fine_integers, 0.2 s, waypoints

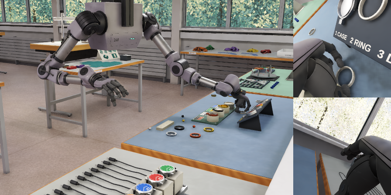R 364 -300 190, 61 13 -78, 79 -16 59, 96, tips 15 -12 123, 26 105 124, 5 106 125, -16 106 122, -40 102 103. L 579 480 2, 0 0 -100, -13 -99 0, 22, tips 15 -20 109, 23 -70 109, 5 -44 69, -11 -40 61, -27 -38 55. Base. Camera 1444 -1272 563, -66 71 -24, 73 68 1
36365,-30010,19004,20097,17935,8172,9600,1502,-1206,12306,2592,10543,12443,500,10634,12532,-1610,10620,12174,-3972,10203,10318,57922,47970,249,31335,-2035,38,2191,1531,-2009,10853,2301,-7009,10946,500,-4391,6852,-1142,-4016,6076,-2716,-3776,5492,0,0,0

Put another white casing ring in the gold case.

36344,-30021,19008,20096,17937,8168,9600,1499,-1201,12307,2591,10539,12445,500,10631,12533,-1610,10615,12175,-3972,10200,10320,57877,47941,156,31327,-2037,21,698,1643,-2392,10762,2303,-6638,10867,500,-4391,6648,-1141,-4117,5958,-2704,-3747,5507,-1,3,0
